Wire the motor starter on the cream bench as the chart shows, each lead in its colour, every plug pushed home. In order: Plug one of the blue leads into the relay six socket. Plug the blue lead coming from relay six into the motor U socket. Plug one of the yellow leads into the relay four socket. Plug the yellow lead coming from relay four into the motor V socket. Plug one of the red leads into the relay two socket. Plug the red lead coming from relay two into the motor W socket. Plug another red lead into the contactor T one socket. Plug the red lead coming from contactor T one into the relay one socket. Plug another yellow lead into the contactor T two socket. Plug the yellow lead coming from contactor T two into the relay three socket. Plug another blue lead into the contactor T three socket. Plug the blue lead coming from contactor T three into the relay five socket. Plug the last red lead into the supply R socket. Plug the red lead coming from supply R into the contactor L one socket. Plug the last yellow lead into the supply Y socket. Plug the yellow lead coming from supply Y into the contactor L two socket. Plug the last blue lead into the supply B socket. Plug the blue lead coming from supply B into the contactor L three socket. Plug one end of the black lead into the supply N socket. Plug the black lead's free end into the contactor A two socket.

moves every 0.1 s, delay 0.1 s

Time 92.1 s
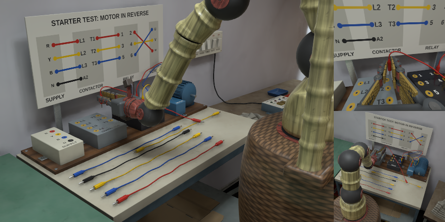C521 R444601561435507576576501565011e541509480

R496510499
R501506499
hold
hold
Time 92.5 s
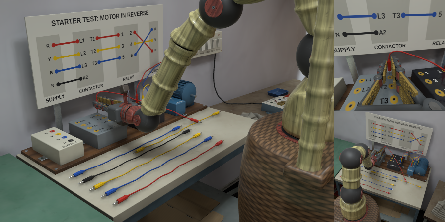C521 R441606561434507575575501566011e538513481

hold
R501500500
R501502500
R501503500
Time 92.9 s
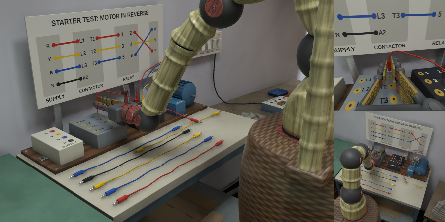C521 R441606561434507575575501566011e538513481

R502504500
R502505500
R502505500
R501503500
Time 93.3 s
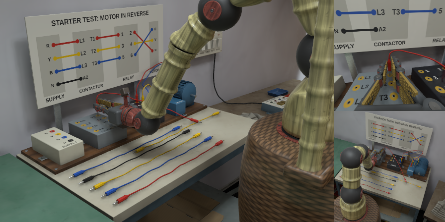C521 R441608561434507575575501566011e537515482

R501502500
R501502500
hold
hold
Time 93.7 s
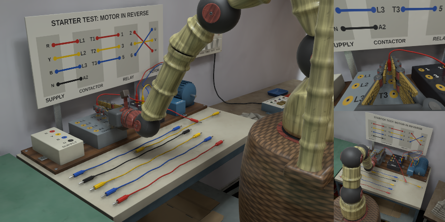C521 R441610561434506575575501566011e536517482

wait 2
R502502500
R502505500e494503504
R503507499
R503506499499500499500
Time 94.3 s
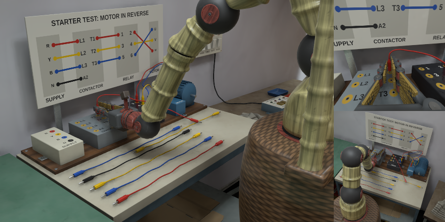C521 R441611561434506575575501566011e536517482

R503506499
R504508498498499498500
R504510498
R505512498497500498500
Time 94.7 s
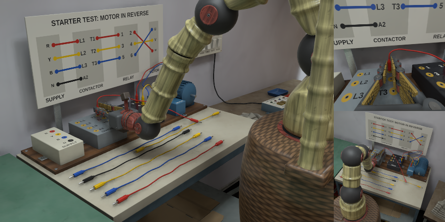C521 R441612561434506575575501566011e535518483

R505513497
R505511497497500497500
R505512497
hold
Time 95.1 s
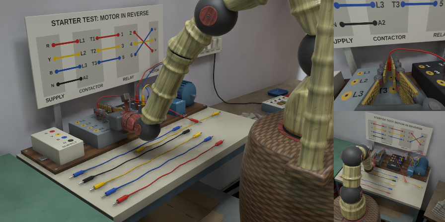C521 R441613561434506575575501566011e534519483

hold
R504506498498500498500
R502502499498500499510
R502501499499500499509
hold
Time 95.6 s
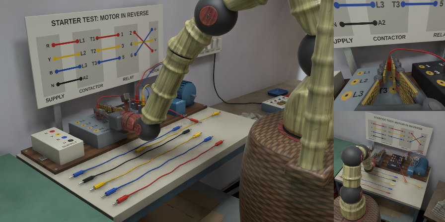C521 R441613561434507575575501566011e534518483

Re496497503
hold
R502499500
hold
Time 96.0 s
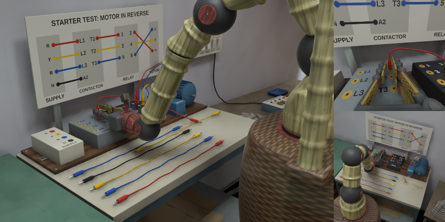C521 R441613561434507575575501566019e534518483

hold
R510496491
R519491481499500501500
R526482473495504505500
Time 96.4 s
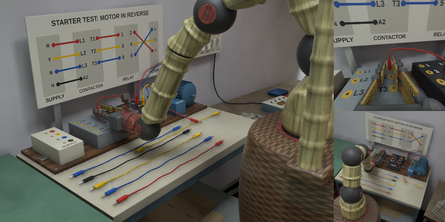C521 R443613560434508575575501566020e535517482

R528473472491510510500
R528471476486516518500
R528474484481520525500
R530481496479522530500
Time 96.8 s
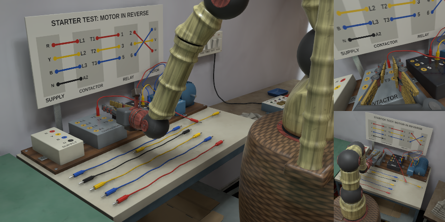C521 R454604548443509581581520555020e540506473

R533487505479522532500
R535493510479521533500
R534496511480521535500
R532498511481523535500
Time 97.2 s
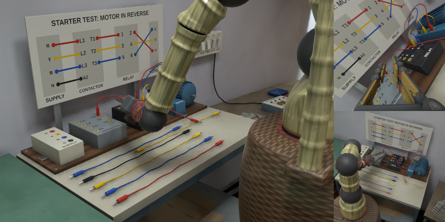C521 R467599549464515592572567518020e543498468

R529499510482524535500
R526499510484526534500
R525500510485528534500
R522500509486529534500
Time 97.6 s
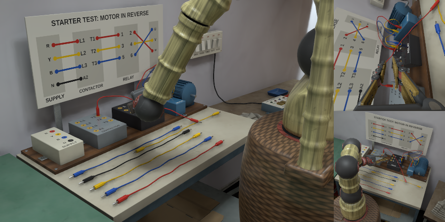C521 R479600553486526596529593479020e545495467

R522501508487530533500
R521501508489531533500
R519501509490533533500
R518500510492534532500
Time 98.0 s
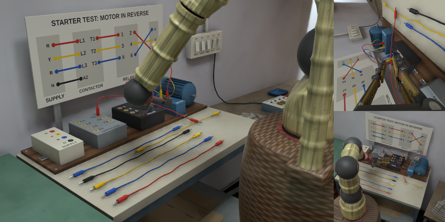C521 R487601556509542590470588463020e546493469

R517499510493534530500
R517500510494535529500
R515498510495536529500
R515499511496537527500
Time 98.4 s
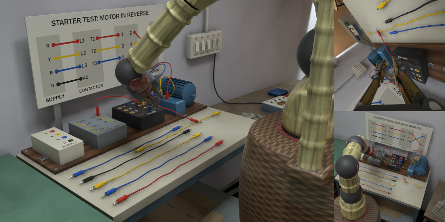C521 R494601560529559575421560483020e546491473

R515498512497538526500
R515499513498538524500
R515498513499539523500
R516498513500540521500
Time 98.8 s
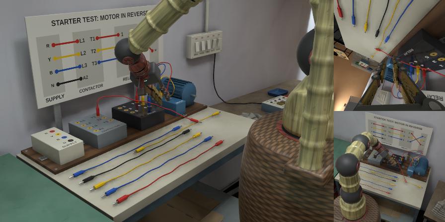C521 R500602565539575553408526531020e546491481

R515498514500541520500
R516499515500541518500
R516499516501541517500
R518499516501542516500
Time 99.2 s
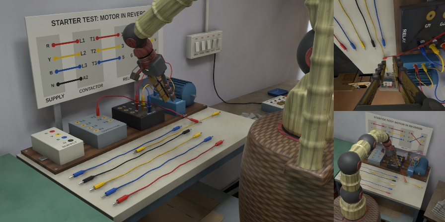C521 R506602571540587529439502579020e548491490

R520499517501542515500
R522500517501541515500
R524502517502541515500
R527504518501541514500
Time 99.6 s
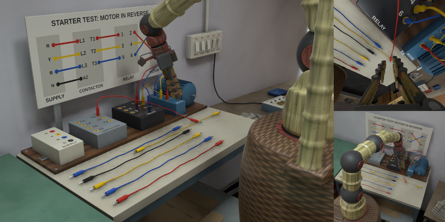C521 R513602578530595508497493600020e553491499

R529506518501539514500
R528512517500535513500
R524518513500530511500
R514524507500518506500
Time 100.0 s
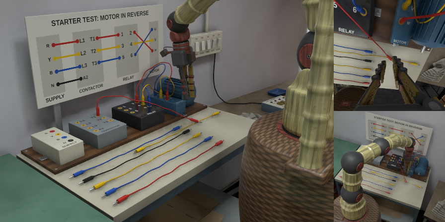C521 R525606586511599496553497585020e563491506

R505525501
R500522499
R499516498
R500507498
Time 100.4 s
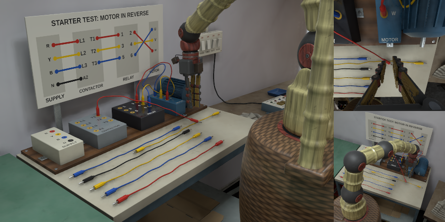C521 R528617589505600494566501575020e565496510

hold
R501498499
hold
Re495488510
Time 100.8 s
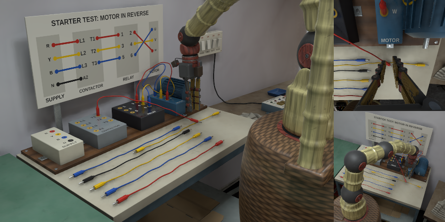C521 R528619588505600495566500575020e565497510

hold
R500499497501497502500
R501499496502490505500
R502500494503483508500
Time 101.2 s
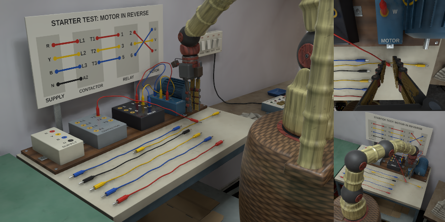C521 R528619588504600495565501576020e565495510

R502501493504477511500
R503502491504474513500
R504502492504472513500
R504502492504473512500
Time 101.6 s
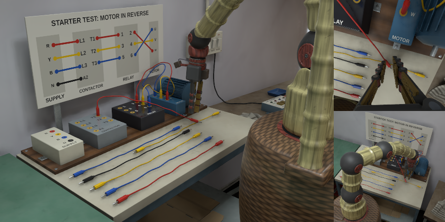C521 R529620586490600500538504593020e570492506

R503502494504477511500
R503501494503481510500
R502501495502486507500
R502500497501491504500
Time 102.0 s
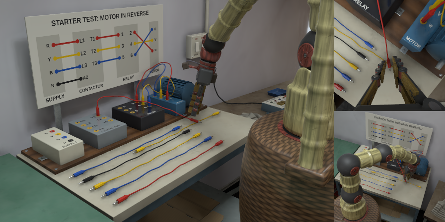C521 R530622584474597499504502600020e576493504

R500499498501496502500
R500498498
Re493482518
Re493482519
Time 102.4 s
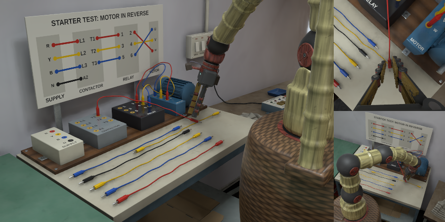C521 R531622583470596499495500600020e577493503

Re493483519
Re493483519
R499498498
hold
hold
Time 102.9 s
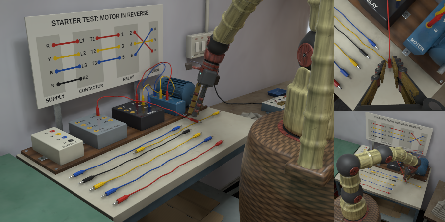C521 R530622583470596499496500600020e577493503

hold
R501502499500499500500
R502506499
R500508499
R498507499500500500500
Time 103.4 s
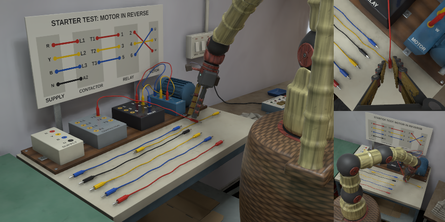C521 R531624583471596498495500600020e577494504

R498506499
R498504499
R499503498
hold
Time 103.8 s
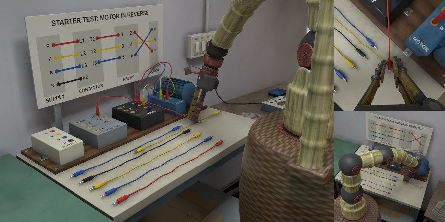C521 R530627583471596498495500600020e576496506

R500500498
hold
R500499499500500500480
R500498499
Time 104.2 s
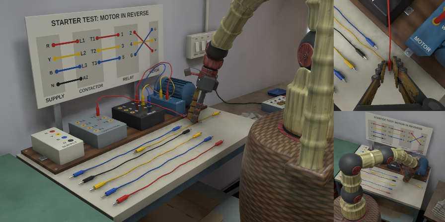C521 R530628583471596498495500600020e576496506

hold
hold
hold
hold
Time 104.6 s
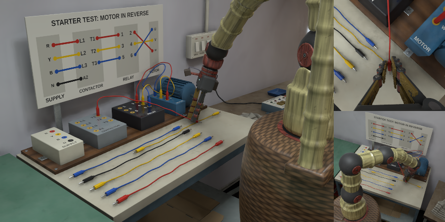C521 R530628583471596498495500600012e576496506

hold
hold
hold
hold
R500484499
